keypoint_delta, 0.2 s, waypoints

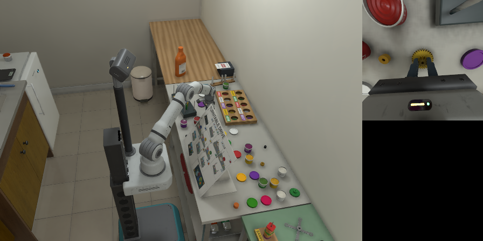R 225 1437 1662, 1 100 1, -37 -1 93, 21. Base. Camera 1462, 1 67 74, 100 -1 0

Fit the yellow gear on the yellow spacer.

R494474498501500504504500496 B500500500
